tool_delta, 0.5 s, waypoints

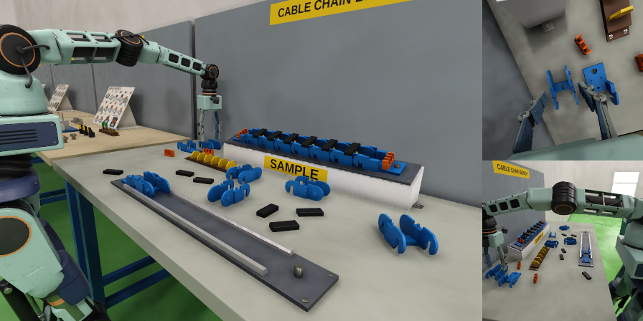R -138 222 1231, 1 100 0, -74 0 -67, 76. Base. Camera 282, 1 26 97, 100 -2 0

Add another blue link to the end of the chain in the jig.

R500499526500499500490 B500500500
